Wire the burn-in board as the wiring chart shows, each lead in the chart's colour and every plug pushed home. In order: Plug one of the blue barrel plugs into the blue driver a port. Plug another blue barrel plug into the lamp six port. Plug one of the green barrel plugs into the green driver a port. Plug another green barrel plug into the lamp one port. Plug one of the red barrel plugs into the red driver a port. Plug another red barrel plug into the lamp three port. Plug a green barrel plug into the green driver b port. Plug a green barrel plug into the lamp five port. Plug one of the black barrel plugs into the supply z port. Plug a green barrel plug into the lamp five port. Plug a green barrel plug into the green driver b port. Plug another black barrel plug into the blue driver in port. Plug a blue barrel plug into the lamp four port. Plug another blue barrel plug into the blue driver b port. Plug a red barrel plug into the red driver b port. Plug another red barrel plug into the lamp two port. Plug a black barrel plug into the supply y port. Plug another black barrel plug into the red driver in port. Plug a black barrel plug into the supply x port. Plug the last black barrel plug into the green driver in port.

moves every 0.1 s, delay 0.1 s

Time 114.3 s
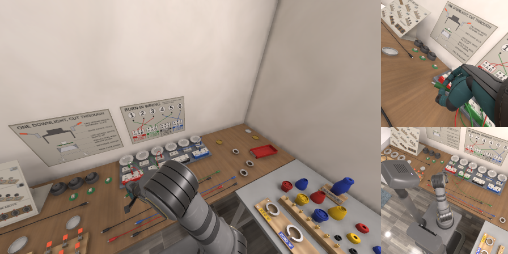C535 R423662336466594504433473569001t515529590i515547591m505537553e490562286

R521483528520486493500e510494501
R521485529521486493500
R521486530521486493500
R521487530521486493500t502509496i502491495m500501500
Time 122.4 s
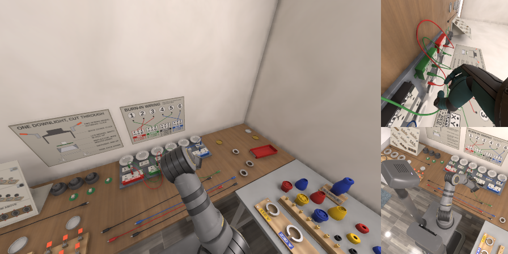C535 R472661391480560577402488484011t515523591i514556591m505537562e491576312

R555490498492526501500
R555492498492526501500
R556495499492526501500
R555497499492526501500e510489490
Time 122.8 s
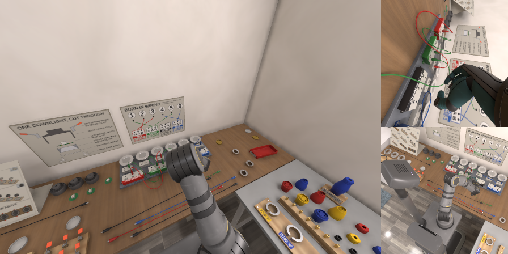C535 R489658390500567575402486513011t515523591i514556591m505537562e496569308

R556500499492526501500
R555502499492526501500
R555505498492526501500
R555507499492526500500
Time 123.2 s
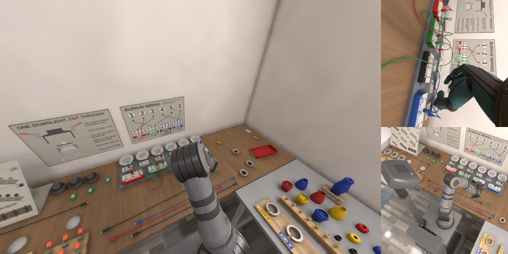C535 R507658389519573566409487540011t515523591i514556591m505537562e499565305

R554511498492527500500
R554515498491527500500
R552519498491527501500
R550523498492526501500
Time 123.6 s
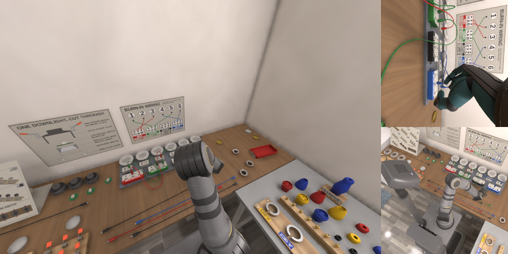C535 R525661388535578551424491565011t515523591i514556591m505537562e501565307

R545529498492526501500
R540535498493525500500e490526526
R531538498494519500500e489530527
R523539498496512500500
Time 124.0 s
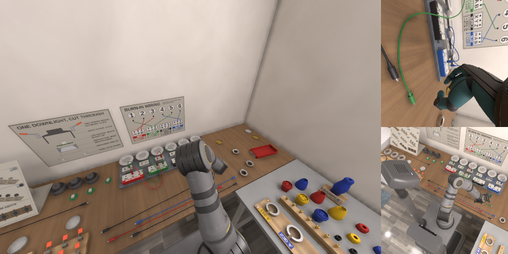C535 R542671383546583533445497584011t515523591i514556591m505537562e503572309

R515534499
R509528499
R504518500
hold
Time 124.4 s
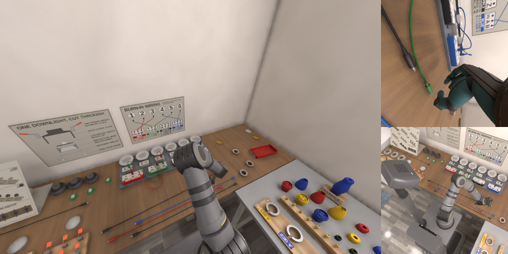C535 R548682383549584525454500589011t515523591i514556591m505537562e501581317

hold
hold
hold
R500507499500499500500
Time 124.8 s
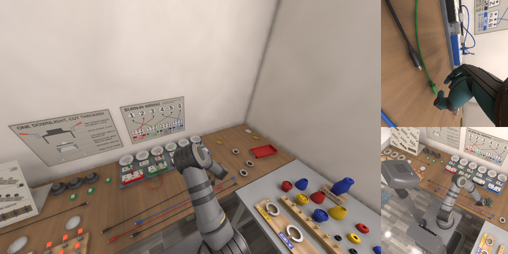C535 R548685383549584525454500589011t515523591i514556591m505537562e501583318

R500513498500498500500
R500516498
R500515499
R500512500
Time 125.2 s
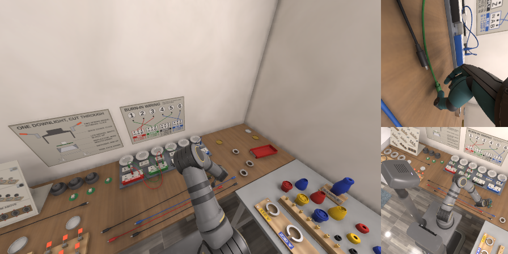C535 R548688382548584526453500588011t515523591i514556591m505537562e500586320

R500510500
R500507500
hold
hold
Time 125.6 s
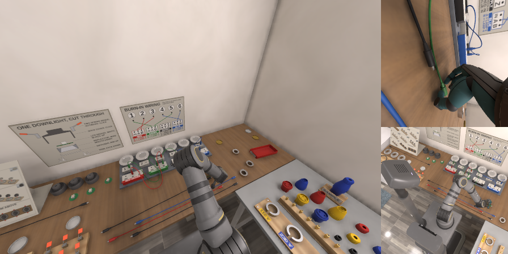C535 R546689386548584526453500588010t514523590i514556591m505537562e498587325

Rt500503499i500496499m500500499
Rt501506498i501493498m500500497
Rt501509497i502491497
Rt501509497i501491497m500500497
Rt502512495i502489495m500500497
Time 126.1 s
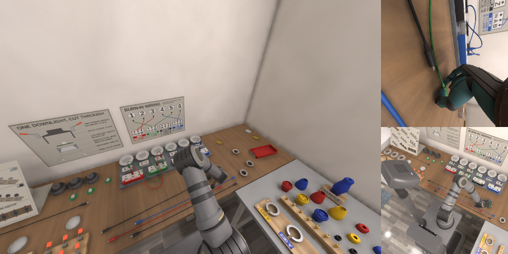C535 R546690386548584526453500588003t515528588i515551589m505537560e498587325

R500500500t502513494i502488494
R501496500t502514493i503487493m500500497
R500491500t502514492i502485492
R500485500t502515492m500500498
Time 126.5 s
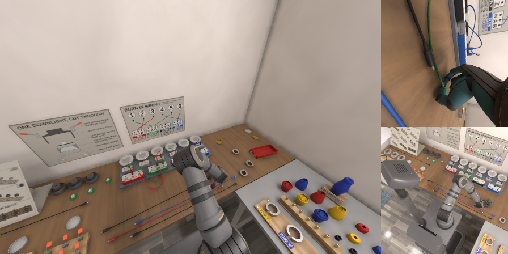C535 R546689386548584526453500588000t515530589i517550590m505537557e498587325

R500478500t501512494i502488494m500500498
R500473500t500507496i501492496m500500498
R500471500t501506497i500493497
R500478500m500501499
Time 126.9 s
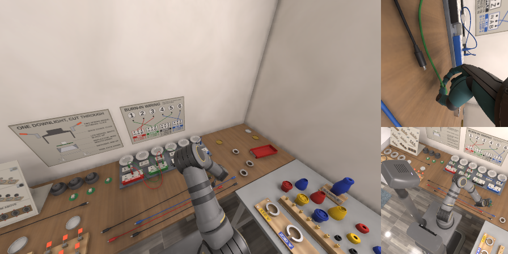C535 R548685382548584526453500588000t515530590i518549591m505537554e501583319

Rm500501499
hold
hold
hold
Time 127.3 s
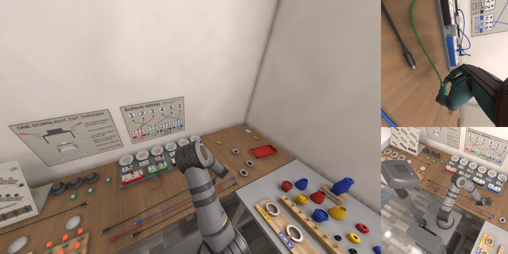C535 R548680382548584526453500588001t515530590i516549591m505538553e502579316

hold
R500489501502504506500
R498478503503508512500e514481489
R495470505505512518500e519474483
R492468508505513521500e521474481
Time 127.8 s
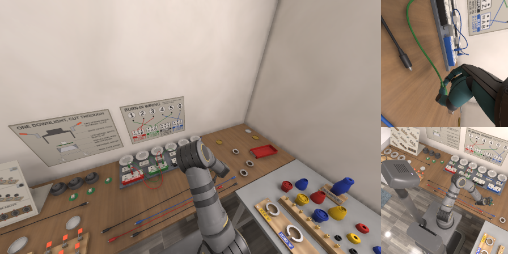C535 R546676386545585525456497590001t515530590i516549591m505538553e502575318

R489469511506514522500
R486470514506514522500
R483473516506514522500
R481475517505514522500
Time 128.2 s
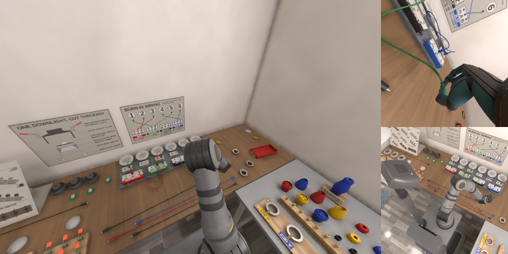C535 R544668385529592526471483594001t515530590i516549591m505538553e510569309

R479478519505514522500
R478479520506514521500
R477482521506514521500
R476484522506514522500t501508495i501492495
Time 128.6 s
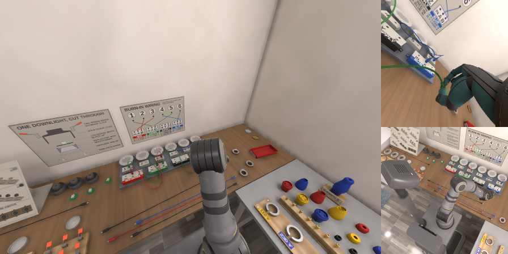C535 R538661391511595528491473596001t515530590i516549591m505538553e513565305

R476486523506514522500t501510494i501490494
R476487524506514522500t502512493i502488492
R475488524506514522500t502514492i502487492
R475489524506514522500t502516491i503486491
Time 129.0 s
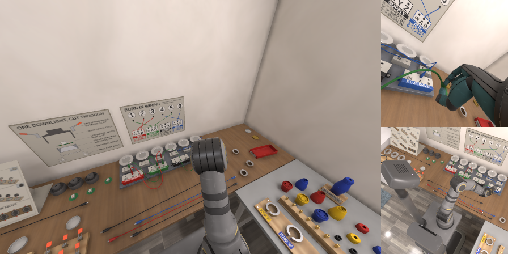C535 R529656398493594534513468594001t515529590i515549591m505538553e514565305

R475491524506514522500t502516490i503485490
R475492524506514521500t502517490i502484489
R475493525506515521500
R475494525506515521500
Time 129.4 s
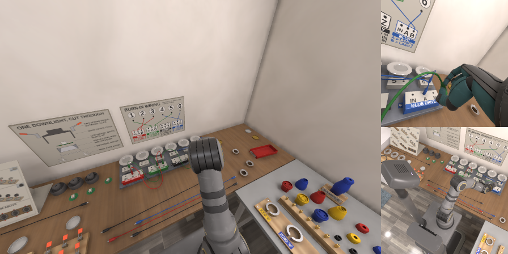C535 R521653405477588542535467588001t515530590i516549591m505538553e512567307

R475495526506515522500
R475496526506514522500
R475497526506514522500
R475498526506514522500
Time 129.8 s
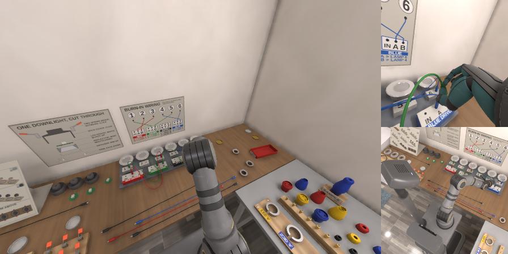C535 R511649417465579551556473579001t515530590i516549591m505538553e505569314

R475500526506514522500
R476503526506514521500
R476508526506514521500e475528512
R478514525506514520500
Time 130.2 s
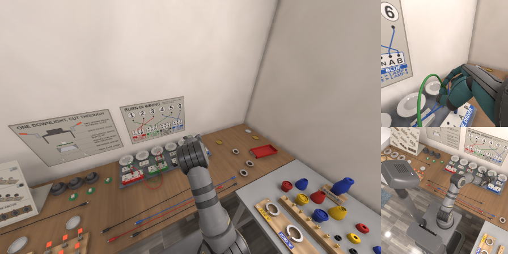C535 R503649426457566562572484568001t514530590i516549591m505538553e500575318

R480529523504511516500
R484543519
R490549513
R494546507
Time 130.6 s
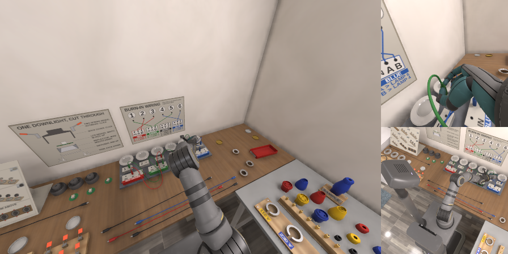C535 R497656434454554570582495557001t514530590i516549591m505538553e493587322

R498537503
R500529501t503514493i502487492
R501518500501500500500t503509496i501491495m500500499
Rt503508497i501492496
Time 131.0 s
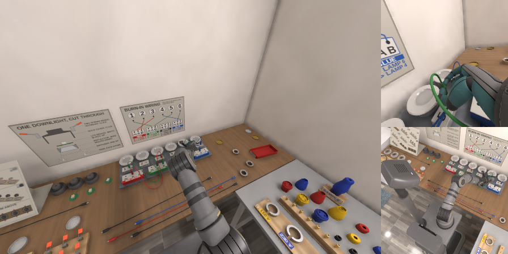C535 R495669436454554571582496557001t514530590i516549591m505538553e492597326

Rt501508496
hold
hold
hold
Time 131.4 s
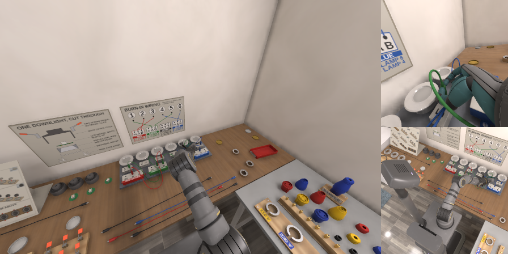C535 R495671436454553571582495557001t516530591i515549591m506538552e492598327

hold
hold
hold
hold
